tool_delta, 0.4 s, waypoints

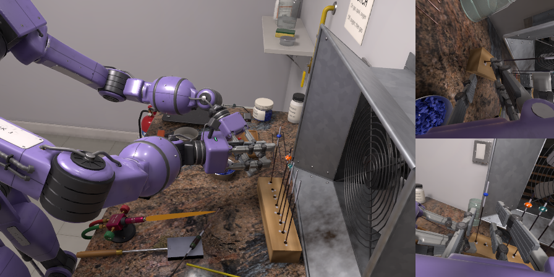R 168 520 757, 97 7 22, 22 1 -98, 39. L 159 612 805, 55 56 -62, 35 -83 -43, 39. Camera 690, 2 54 84, 100 -4 0

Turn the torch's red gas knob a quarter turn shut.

R556540452516472497500 L421495476500475531500
